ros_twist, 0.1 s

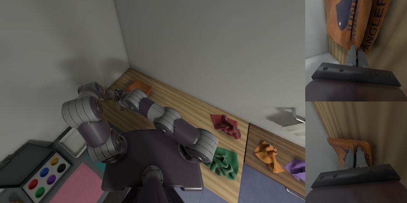R 466 134 863, 57 -36 -74, -62 40 -67, 10. L 545 266 862, 57 -36 -74, -63 39 -68, 9. Base. Head 0 60. Camera 17 10 1652, 49 -1 -87, 0 -100 1

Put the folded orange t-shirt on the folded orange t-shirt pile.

right_twist: {linear: {x: 0.000, y: 0.000, z: 0.000}, angular: {x: 0.00, y: 0.00, z: 0.00}}
right_gripper: {position: 0.007}
left_twist: {linear: {x: 0.000, y: 0.000, z: 0.000}, angular: {x: 0.00, y: 0.00, z: 0.00}}
left_gripper: {position: 0.005}
cmd_vel: {linear: {x: 0.000, y: 0.000}, angular: {z: 0.00}}
head: {pan: 0.00, tilt: 0.00}
